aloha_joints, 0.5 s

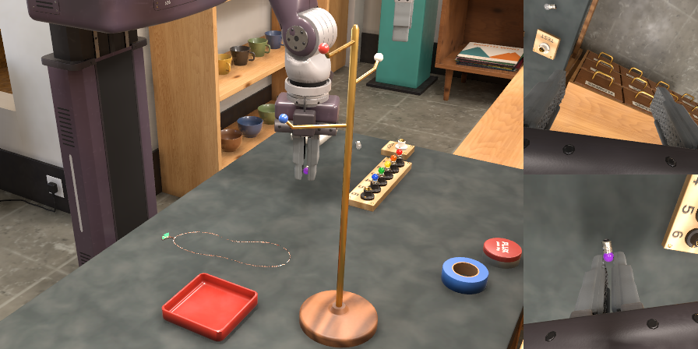R joints 5 49 36 63 0 33 65, 517 -226 54, 0 0 -100, 94 35 0, 10. L joints -5 34 25 73 1 47 20, 528 150 202, 0 -1 -100, -28 96 -1, 94. Torso joints 779. Camera 945 -1073 526, -46 76 -45, 86 51 -1
[-0.079, 0.600, 0.435, 1.279, 0.013, 0.824, 0.351, 1.00, 0.082, 0.852, 0.624, 1.095, -0.001, 0.569, 1.133, 0.10, 0.779]

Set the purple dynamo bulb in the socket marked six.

[-0.079, 0.598, 0.436, 1.281, 0.013, 0.823, 0.350, 1.00, 0.016, 1.210, 0.300, 0.692, 0.002, 0.908, 0.101, 0.08, 0.779]
